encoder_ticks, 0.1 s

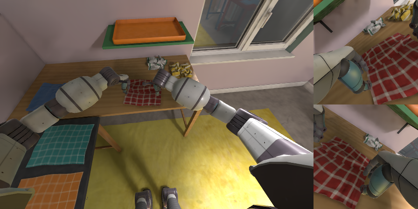R joints 49 30 -56 100 17 -80 60, 701 -71 94, -1 1 -100, 99 -10 -1, 32, tips 21 32 153, 30 85 154, 6 84 154. L joints 56 40 -62 94 34 -61 43, 742 160 93, 0 0 -100, -99 16 0, 34, tips 21 -31 153, 30 -85 155, 6 -86 155. Torso joints 559. Base. Head -6 54. Camera 113 -7 749, 58 -6 -81, -10 -100 0
2605,2384,1406,3184,2245,1141,2735,32,21,32,153,30,85,154,6,84,154,2683,2507,1343,3122,2436,1356,2541,34,21,-31,153,30,-85,155,6,-86,155,559,0,0,2048,1984,2668

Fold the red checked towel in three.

2634,2366,1406,3118,2260,1172,2716,35,21,30,153,30,86,154,6,86,154,2709,2473,1334,3062,2446,1367,2527,39,21,-28,154,30,-88,155,6,-87,155,559,0,0,2048,1984,2668
